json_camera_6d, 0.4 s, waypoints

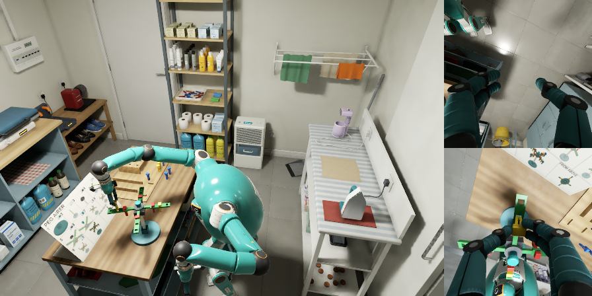R -572 283 1490, 6 80 60, -33 -55 77, 16, tips 0 -17 145, 12 14 146, -12 18 147. L -145 579 1190, 1 82 57, 13 57 -81, 59, tips 0 39 145, 12 -37 146, -12 -37 146. Base. Camera 2201, -2 -81 -58
{"right": {"position": [-0.572, 0.283, 1.490], "rotation": [-0.942, 0.241, -0.232, -0.329, -0.549, 0.768], "gripper": 0.016, "thumb": [0.000, -0.017, 0.145], "index": [0.012, 0.014, 0.146], "middle": [-0.012, 0.018, 0.147]}, "left": {"position": [-0.145, 0.579, 1.190], "rotation": [0.991, -0.083, 0.104, 0.132, 0.566, -0.814], "gripper": 0.059, "thumb": [0.000, 0.039, 0.145], "index": [0.012, -0.037, 0.146], "middle": [-0.012, -0.037, 0.146]}, "base": [0.000, 0.000, 0.000]}

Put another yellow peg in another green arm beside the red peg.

{"right": {"position": [-0.572, 0.290, 1.494], "rotation": [-0.947, 0.235, -0.218, -0.315, -0.551, 0.773], "gripper": 0.000, "thumb": [0.000, -0.012, 0.143], "index": [0.012, 0.014, 0.146], "middle": [-0.012, 0.009, 0.143]}, "left": {"position": [-0.146, 0.578, 1.190], "rotation": [0.991, -0.083, 0.104, 0.132, 0.566, -0.814], "gripper": 0.060, "thumb": [0.000, 0.039, 0.145], "index": [0.012, -0.038, 0.146], "middle": [-0.012, -0.038, 0.146]}, "base": [0.000, 0.000, 0.000]}
